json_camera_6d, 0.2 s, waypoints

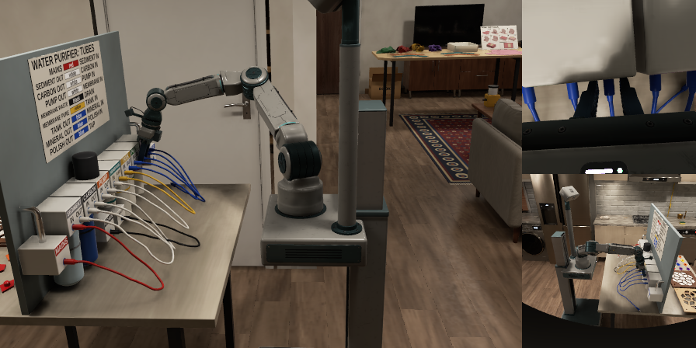R -434 -64 1944, -30 88 36, 9 -35 93, 27. Base. Camera 768, -4 -94 -33
{"arm": {"position": [-0.434, -0.064, 1.944], "rotation": [-0.950, -0.312, -0.019, 0.095, -0.345, 0.934], "gripper": 0.027}, "base": [0.000, 0.000, 0.000]}

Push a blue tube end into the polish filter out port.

{"arm": {"position": [-0.434, -0.064, 1.944], "rotation": [-0.950, -0.311, -0.017, 0.097, -0.345, 0.933], "gripper": 0.024}, "base": [0.000, 0.000, 0.001]}
